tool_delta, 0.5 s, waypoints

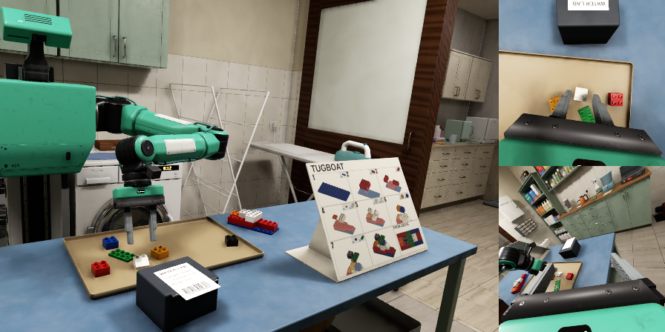R -545 204 676, 89 27 -37, -44 33 -83, 110. L -225 355 807, 19 93 -31, -86 1 -51, 42. Base. Camera 431, 2 20 98, 100 -8 0

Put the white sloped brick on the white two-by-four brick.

R500499500500500500500 L484501545500501501500 B500500500
